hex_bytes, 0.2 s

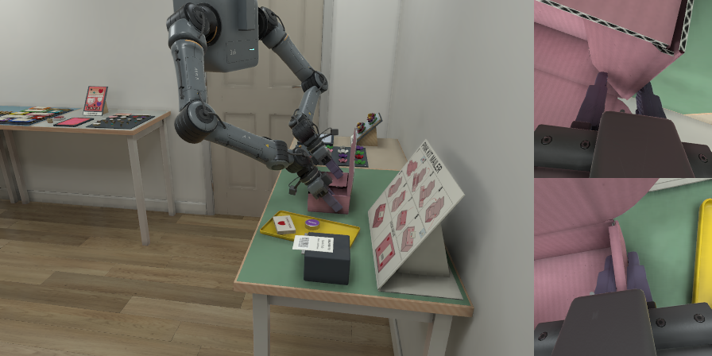R 230 577 1189, 67 73 -12, -18 -1 -98, 13. L 267 540 1390, 64 73 -25, 17 18 97, 37. Base. Camera 605, 0 37 93, 100 1 0

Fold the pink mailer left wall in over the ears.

800800800800800800ED286281A86C7CD7FE8339CC800800800
